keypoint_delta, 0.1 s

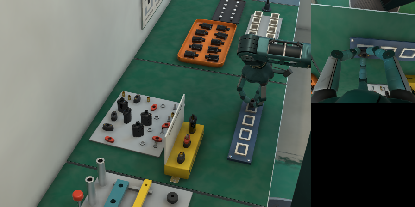R 320 937 1219, 1 100 -1, -68 0 -74, 19, tips 0 -17 152, 15 9 152, -16 9 152. Base. Camera 979, 0 62 79, 100 0 0

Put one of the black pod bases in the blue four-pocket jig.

R499502497493499493513500516t500504498i494499498m507496497 B500500500
